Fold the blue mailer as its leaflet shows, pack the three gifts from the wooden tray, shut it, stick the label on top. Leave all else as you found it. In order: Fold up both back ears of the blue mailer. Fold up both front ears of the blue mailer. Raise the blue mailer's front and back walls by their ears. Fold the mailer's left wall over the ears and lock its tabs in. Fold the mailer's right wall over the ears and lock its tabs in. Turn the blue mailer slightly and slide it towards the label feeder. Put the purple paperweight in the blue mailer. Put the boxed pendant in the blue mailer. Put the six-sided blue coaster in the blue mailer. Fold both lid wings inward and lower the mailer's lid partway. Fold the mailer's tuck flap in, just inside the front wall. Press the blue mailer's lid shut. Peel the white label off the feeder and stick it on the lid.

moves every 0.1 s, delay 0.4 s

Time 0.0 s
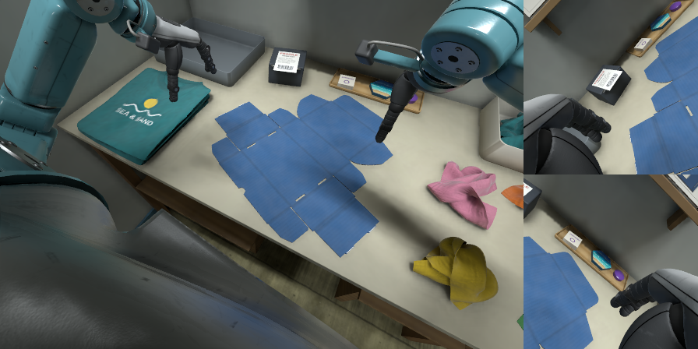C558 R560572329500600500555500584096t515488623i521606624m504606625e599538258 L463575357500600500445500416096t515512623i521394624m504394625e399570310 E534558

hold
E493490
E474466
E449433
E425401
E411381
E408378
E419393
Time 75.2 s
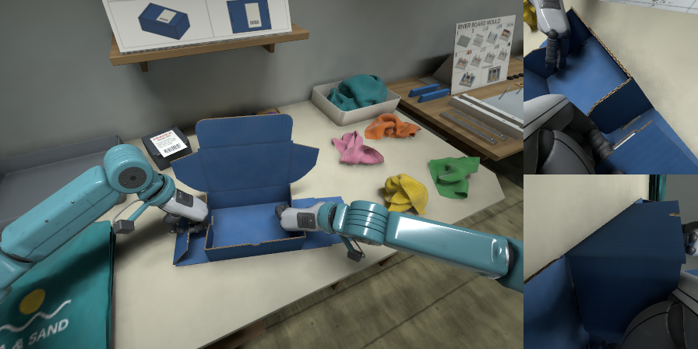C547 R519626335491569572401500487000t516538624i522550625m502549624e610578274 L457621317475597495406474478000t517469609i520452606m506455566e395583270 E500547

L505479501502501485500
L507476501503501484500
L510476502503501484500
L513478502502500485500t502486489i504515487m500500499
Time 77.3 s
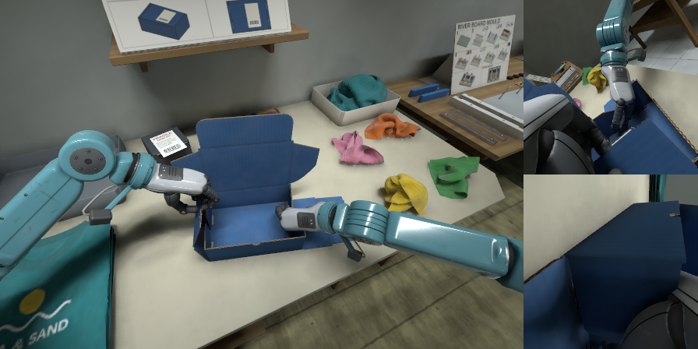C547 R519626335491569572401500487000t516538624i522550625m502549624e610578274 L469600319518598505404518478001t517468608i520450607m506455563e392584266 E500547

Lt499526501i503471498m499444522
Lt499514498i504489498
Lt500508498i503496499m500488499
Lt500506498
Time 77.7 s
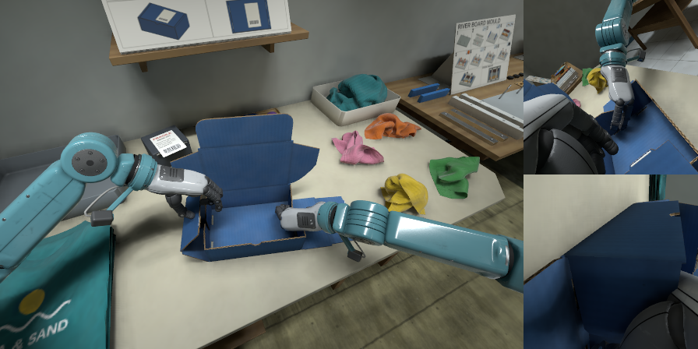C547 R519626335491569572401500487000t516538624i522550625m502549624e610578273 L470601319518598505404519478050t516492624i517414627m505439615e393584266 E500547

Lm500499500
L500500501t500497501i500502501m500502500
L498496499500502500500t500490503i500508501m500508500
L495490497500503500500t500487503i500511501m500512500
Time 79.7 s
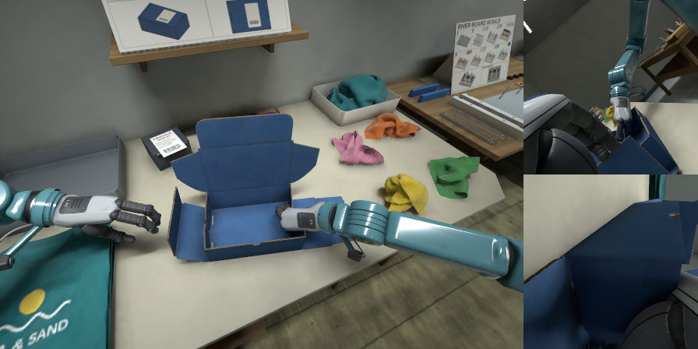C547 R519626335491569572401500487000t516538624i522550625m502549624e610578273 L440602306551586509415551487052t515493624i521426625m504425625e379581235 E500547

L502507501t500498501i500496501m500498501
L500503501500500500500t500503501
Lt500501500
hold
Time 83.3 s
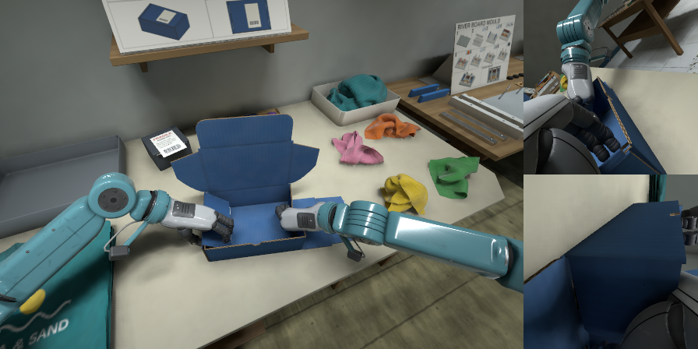C547 R519626335491569572401500487000t516538624i522550625m502549624e610578274 L473618311516599502402516486041t515481624i521425626m504425625e395591258 E500547

L499503501t500497500m500499500
L498505501t500495500
L498505501
L498505501t500496500
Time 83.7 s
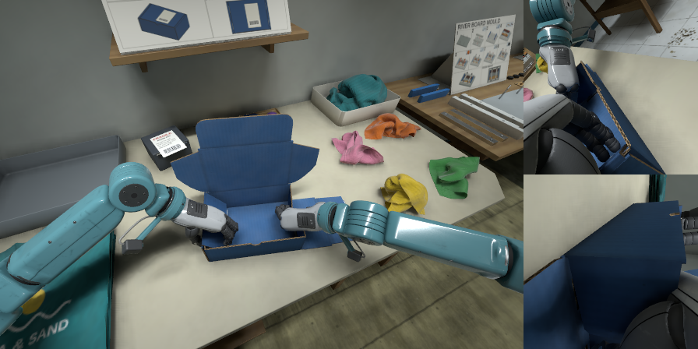C547 R519626335491569572401500487000t516538624i522550625m502549624e610578273 L473620311500600500401500486041t515481624i521425626m504425625e398590264 E500547

L497505501498500500500t500496499i500504499m500501500
L496505502495500499500t501485497i500512498m500505500
L496504502492500499500t501483495i500513497m500506499
L497504503489500499500t501489497i500509498m500504499
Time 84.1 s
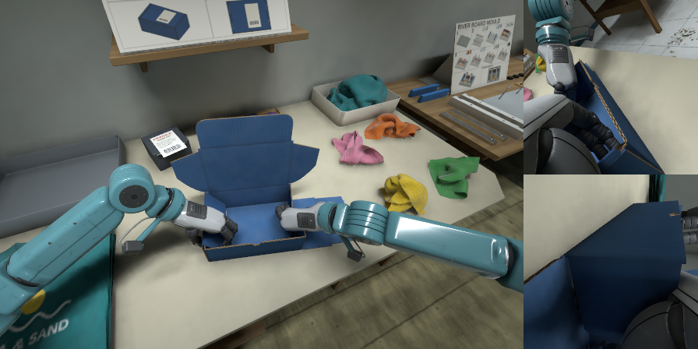C547 R519626335491569572401500487000t516538624i522550625m502549624e610578274 L472621311500600500401500486038t515477624i521425626m504424625e398590264 E500547

L498504503487500498500t501489497i499511498m500505499
L497504503486500498500t500489497i499512498
L497505503486500498500t500488497
L497506503486500498500t500488497i500513497m500506499
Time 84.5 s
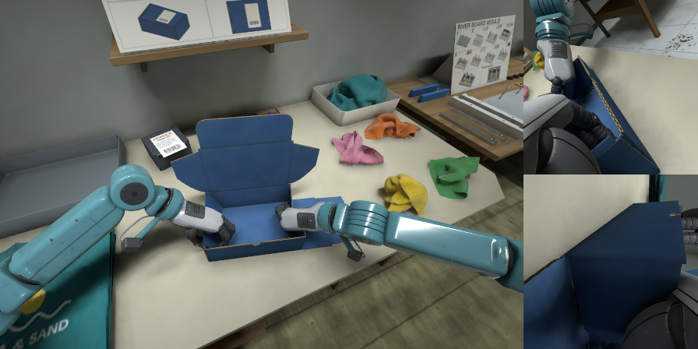C547 R519626335491569572401500487000t516538624i522550625m502549624e610578274 L471623311501600493401500486026t516469623i521430625m504428625e398590264 E500547

L497506503487500499500t500487496i500514496
L497506502489500499500t500486496i500514496m500506499
L498505502492500499500t500486496i499514496m500506499
L498504501494500500500t500486495i499515495
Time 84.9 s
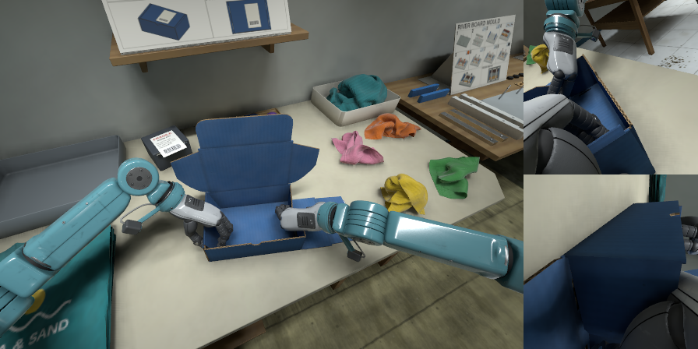C547 R519626335491569572401500487000t516538624i522550625m502549624e610578274 L470624311504597474401500486020t516466622i521432625m504430624e401590268 E500547

L499504501t500485495i499516495m501506499
Lt500484494i500517494m501507498
L500503500499500500500
Lt499482493i499517494m500507498
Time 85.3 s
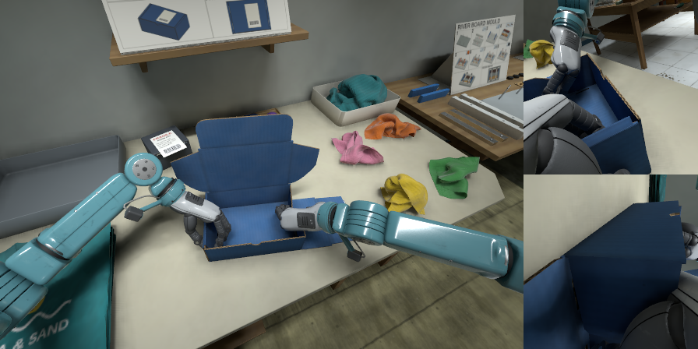C547 R519626335491569572401500487000t516538624i522550625m502549624e610578274 L469624311506592461401501486014t517463622i521434625m504433624e404590271 E500547

L500503500
Lt500480492i499518493m500507498
hold
Li500519493m500508498
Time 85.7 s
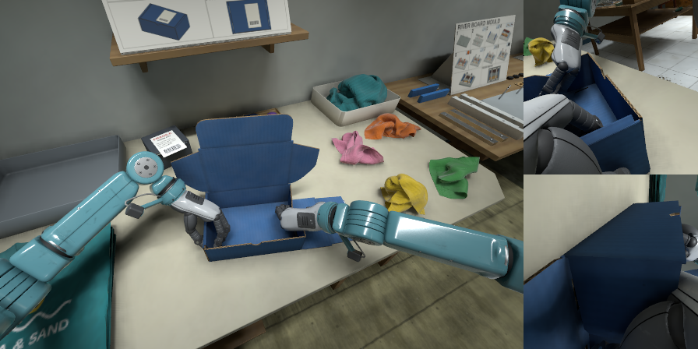C547 R519626335491569572401500487000t516538624i522550625m502549624e610578274 L469625311506590457401500486011t517461622i521436625m505435624e404590272 E500547

hold
hold
hold
hold
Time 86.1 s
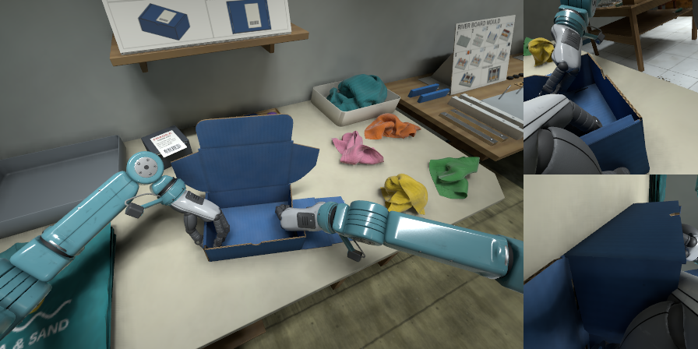C547 R519626335491569572401500487000t516538624i522550625m502549624e610578274 L469624311506590457401500486009t517461622i521437625m504436624e405590272 E500547

hold
Lt499480491
hold
hold
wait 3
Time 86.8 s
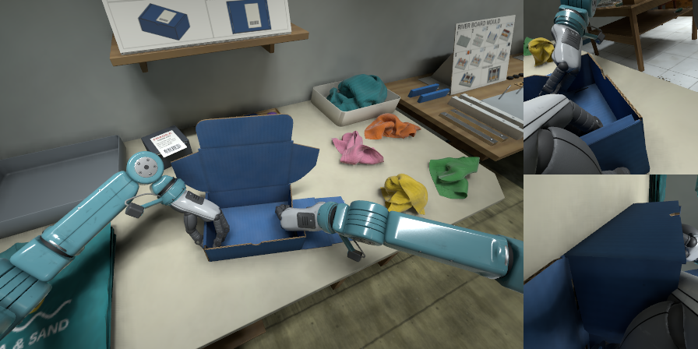C547 R519626335491569572401500487000t516538624i522550625m502549624e610578274 L469624311506590457401500486009t517461622i521438625m504437624e405590272 E500547

Lt498481492
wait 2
L500502500501500497500
L498501500501500493500
L497501500501500491500
L497501500501500490500
L497500500501500490500t498483493i499520492
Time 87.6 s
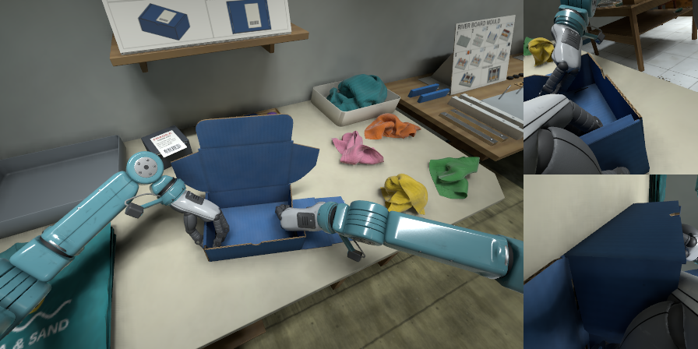C547 R519626335491569572401500487000t516538624i522550625m502549624e610578274 L469625311506590457401500486008t517461622i521438625m504437624e405590272 E500547

L497500500501500491500
hold
L498500501500500498500t497485494i499521491
hold
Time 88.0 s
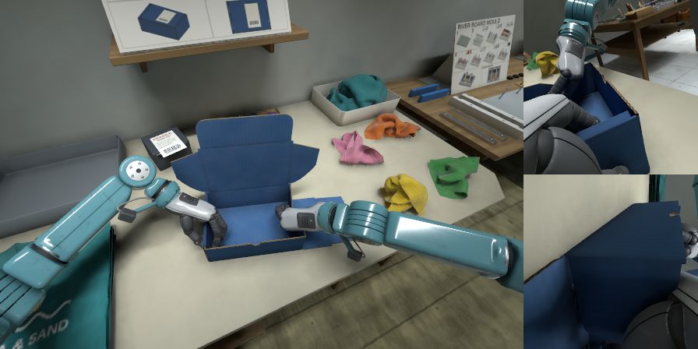C547 R519626335491569572401500487000t516538624i522550625m502549624e610578273 L468624311516589459402512486007t517459621i521437625m504436624e403591269 E500547

hold
Lt497486494m501508496
L500500501498501502500t496491496i501517493m501507497
L501501502496501507500t496495498i501515494m501506497
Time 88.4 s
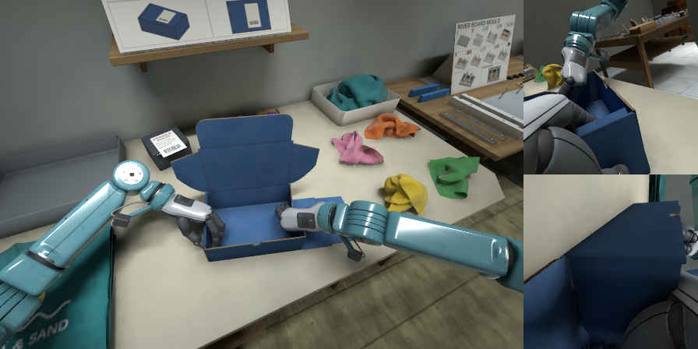C547 R519626335491569572401500487000t516538624i522550625m502549624e610578273 L468625311524588460403519486007t517458621i520436625m504436625e402592267 E500547

L503503502493501511500t495497499i501513495m501505498
L503505502491501513500t496497499i500512495m500503498
L502506502490501510500t497496499i500511496m500502499
L500507502489500505500i500509497m500501500
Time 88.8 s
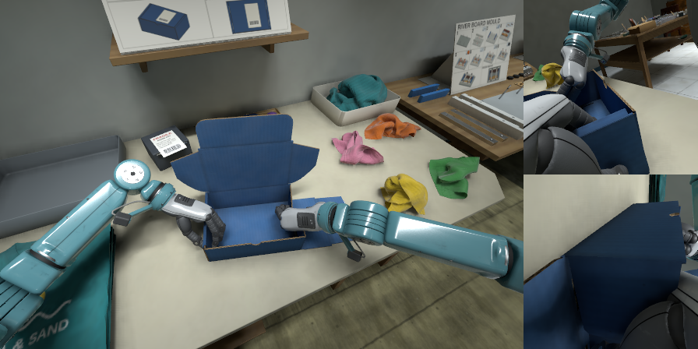C547 R519626335491569572401500487000t516538624i522550625m502549624e610578273 L468625311521588458402517486007t516458621i520436625m504436624e403592267 E500547

L499507501489500501500i500507498m500500501
L500508500490500500500t499495499
L500509499491500500500t499494498i499508498m500502500
L499510499492500500500t500493498
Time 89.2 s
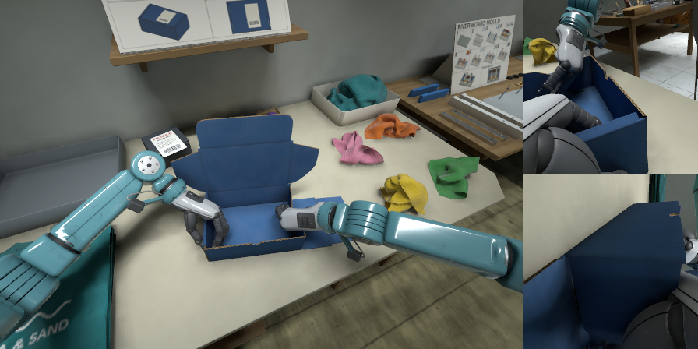C547 R519626335491569572401500487000t516538624i522550625m502549624e609578274 L469625311509585448401502486009t514462623i521439624m504438623e407590274 E500547

L499512498491500500500t503490497i499506499
L499512498491500500500m500501500
L499513498
L499512498492499500500
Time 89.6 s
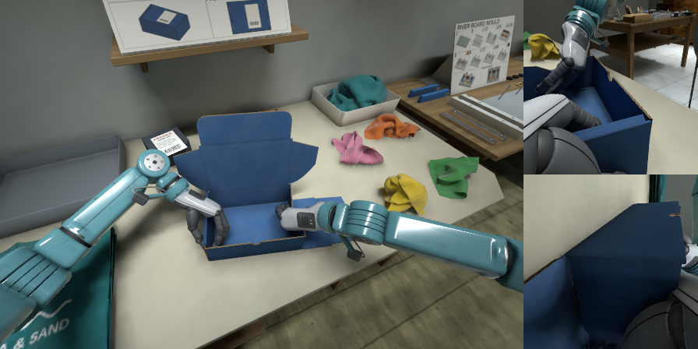C547 R519627335491569572401500487000t516538624i522550625m502549624e609578274 L469625312509579439401501486009t513463623i521441624m505438624e410589277 E500547

hold
L499511498
hold
Lt502493498i500503499
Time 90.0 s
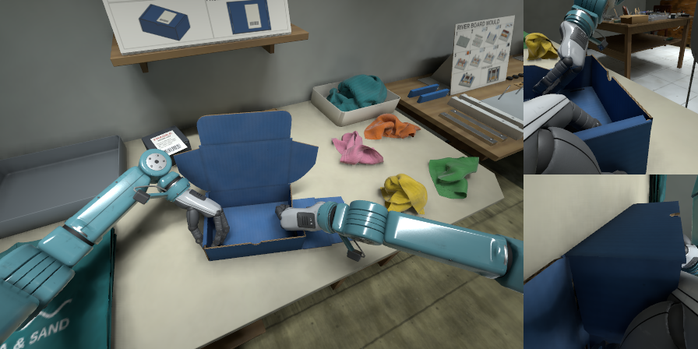C547 R519626335491569572401500487000t516538624i522550625m502549624e609578274 L469626312508578438401501488007t514463623i520442624m505439624e411589278 E500547

Lt501498500i500501500
Lt500501500i500499500m500499500
Lt500501500i500499500m500498500
Lt500501500i500498500m500497500
Lt500502500i500497500m500497500
L498512498491499500500t500504500i500495500m500496500
L497512498m500499500
L497513498491499501500t500504500
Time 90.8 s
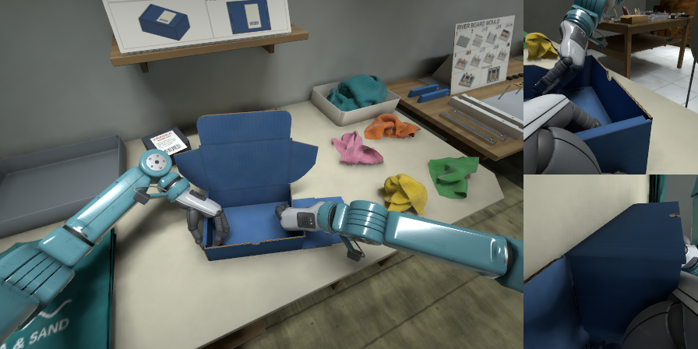C547 R519626335491569572401500487000t516538624i522550625m502549624e609578274 L469626311509578438401501488010t514465624i520441624m505439624e411589278 E500547

Lt501504500i500497501m500499501
L497513498491499500500t501504501
Li501498501m500498501
L497512498i501498500
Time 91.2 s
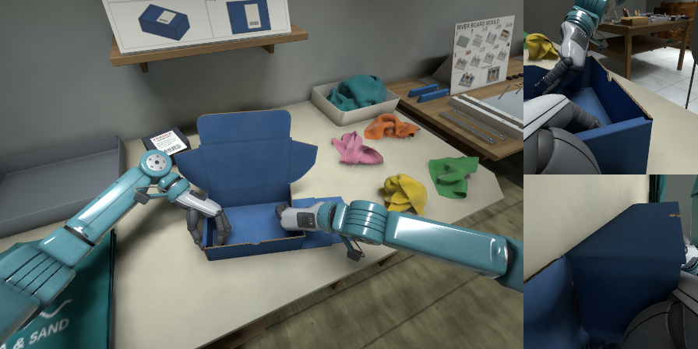C547 R519626335491569572401500487000t516538624i522550625m502549624e609578274 L469626311509577437401502487016t514467624i520438624m505435624e411589278 E500547

L497510498494499501500t500501500
L497507499497498502500i500499500
L498501500502498502500
L499495501507499502500
